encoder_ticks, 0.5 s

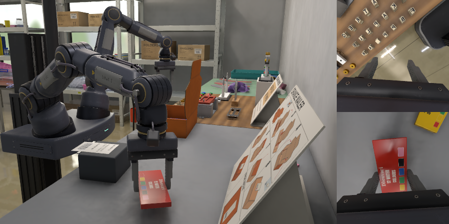R joints 19 58 -14 34 -7 80 38, 612 -476 869, 0 0 -100, -88 -47 0, 64. L joints 47 4 6 96 -17 67 -81, 311 504 972, 0 0 -100, -71 -71 0, 70. Torso joints 456. Base. Camera 837 -1050 1195, -30 92 -24, 95 31 1
2259,2705,1891,2435,1972,2963,2476,64,2577,2095,2112,3144,1856,2807,1127,70,456,0,0,2048

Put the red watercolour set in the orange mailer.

2195,2603,1900,2577,1945,2937,2552,54,2577,2094,2112,3144,1856,2808,1126,70,456,0,0,2048
